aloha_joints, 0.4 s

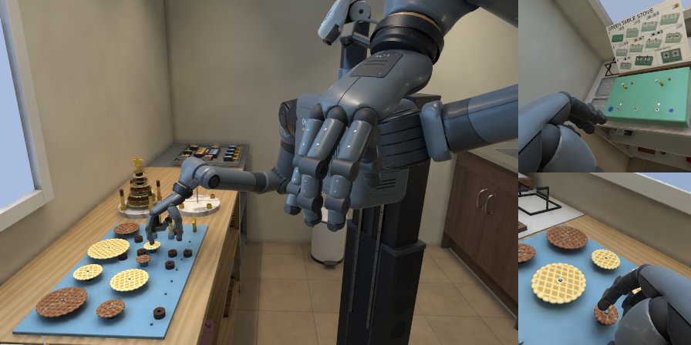R joints -12 30 -9 128 21 -70 43, 483 -254 97, 4 33 -94, 97 -24 -4, 41, tips 17 7 124, 27 84 125, 6 44 75, -13 40 67. L joints 80 139 -62 114 -71 72 -160, 393 441 476, 0 0 -100, -94 -34 0, 96, tips 17 13 122, 29 -106 123, 6 -107 125, -18 -107 121. Torso joints 740. Base. Camera 599 706 596, -38 -87 -30, -92 40 1
[1.399, 2.432, -1.079, 1.986, -1.246, 1.250, -2.793, 1.00, 0.017, 0.013, 0.122, 0.029, -0.106, 0.123, 0.006, -0.107, 0.125, -0.018, -0.107, 0.121, -0.209, 0.523, -0.153, 2.234, 0.371, -1.216, 0.754, 0.42, 0.017, 0.007, 0.124, 0.027, 0.084, 0.125, 0.006, 0.044, 0.075, -0.013, 0.040, 0.067, 0.740, 0.000, 0.000, 0.000]

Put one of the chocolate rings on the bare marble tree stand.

[1.400, 2.433, -1.080, 1.988, -1.246, 1.250, -2.793, 1.00, 0.017, 0.013, 0.122, 0.029, -0.106, 0.123, 0.006, -0.107, 0.125, -0.018, -0.107, 0.121, -0.245, 0.505, -0.176, 2.197, 0.340, -1.146, 0.739, 0.33, 0.017, 0.014, 0.123, 0.026, 0.076, 0.124, 0.006, 0.044, 0.075, -0.013, 0.040, 0.067, 0.740, 0.000, 0.000, 0.000]
